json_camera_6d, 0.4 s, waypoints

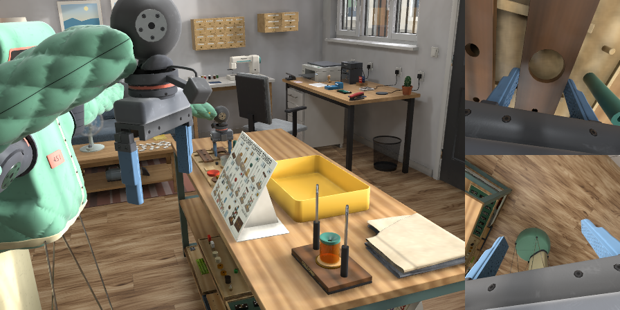R -100 33 610, 4 95 32, -45 30 -84, 110. L -52 -10 2263, 4 95 32, 96 -13 26, 65. Base. Camera 742, -5 -95 -32
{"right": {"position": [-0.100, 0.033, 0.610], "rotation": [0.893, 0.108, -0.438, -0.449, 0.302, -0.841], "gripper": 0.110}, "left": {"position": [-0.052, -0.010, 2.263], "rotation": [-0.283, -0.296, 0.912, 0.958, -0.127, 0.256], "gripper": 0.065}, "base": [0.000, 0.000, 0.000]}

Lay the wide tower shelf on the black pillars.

{"right": {"position": [-0.100, 0.033, 0.609], "rotation": [0.893, 0.108, -0.438, -0.449, 0.304, -0.840], "gripper": 0.110}, "left": {"position": [-0.053, -0.032, 2.255], "rotation": [-0.275, -0.300, 0.914, 0.960, -0.129, 0.247], "gripper": 0.056}, "base": [0.000, 0.000, 0.000]}
